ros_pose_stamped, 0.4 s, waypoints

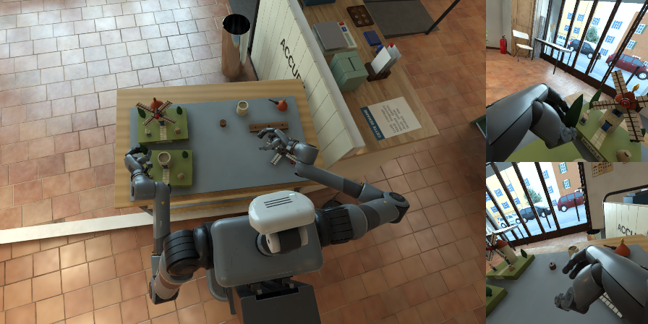R 487 -122 140, 7 78 -62, 100 -9 0, 41, tips 17 18 124, 26 76 125, 6 75 125, -13 40 67. L 501 385 136, 72 -38 -59, -47 -88 -1, 21, tips 16 -26 123, 25 -64 125, 6 -64 125, -14 -42 57. Base. Camera 32 136 1184, 33 -14 -93, -15 -98 10
right_pose: {position: {x: 0.4872, y: -0.1216, z: 0.1397}, orientation: {x: -0.664, y: -0.607, z: -0.323, w: 0.294}}
right_gripper: {position: 0.0407}
right_thumb: {thumb_x: 0.0169, thumb_y: 0.0181, thumb_z: 0.1237}
right_index: {index_x: 0.0261, index_y: 0.0755, index_z: 0.1247}
right_middle: {middle_x: 0.0056, middle_y: 0.0752, middle_z: 0.1245}
right_ring: {ring_x: -0.0131, ring_y: 0.0401, ring_z: 0.0666}
left_pose: {position: {x: 0.5006, y: 0.3852, z: 0.1362}, orientation: {x: 0.863, y: -0.218, z: 0.443, w: 0.106}}
left_gripper: {position: 0.0211}
left_thumb: {thumb_x: 0.0164, thumb_y: -0.0262, thumb_z: 0.1235}
left_index: {index_x: 0.0250, index_y: -0.0637, index_z: 0.1249}
left_middle: {middle_x: 0.0056, middle_y: -0.0639, middle_z: 0.1247}
left_ring: {ring_x: -0.0135, ring_y: -0.0425, ring_z: 0.0566}
base: {forward: 0.0000, left: 0.0000, turn_left: 0.000}

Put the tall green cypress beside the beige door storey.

right_pose: {position: {x: 0.4874, y: -0.1217, z: 0.1396}, orientation: {x: -0.664, y: -0.607, z: -0.324, w: 0.295}}
right_gripper: {position: 0.0408}
right_thumb: {thumb_x: 0.0170, thumb_y: 0.0181, thumb_z: 0.1237}
right_index: {index_x: 0.0263, index_y: 0.0747, index_z: 0.1247}
right_middle: {middle_x: 0.0056, middle_y: 0.0744, middle_z: 0.1245}
right_ring: {ring_x: -0.0133, ring_y: 0.0407, ring_z: 0.0661}
left_pose: {position: {x: 0.4996, y: 0.3914, z: 0.1127}, orientation: {x: 0.866, y: -0.206, z: 0.445, w: 0.100}}
left_gripper: {position: 0.0064}
left_thumb: {thumb_x: 0.0187, thumb_y: -0.0449, thumb_z: 0.1186}
left_index: {index_x: 0.0241, index_y: -0.0535, index_z: 0.1219}
left_middle: {middle_x: 0.0056, middle_y: -0.0556, middle_z: 0.1222}
left_ring: {ring_x: -0.0134, ring_y: -0.0425, ring_z: 0.0567}
base: {forward: -0.0003, left: 0.0000, turn_left: 0.000}
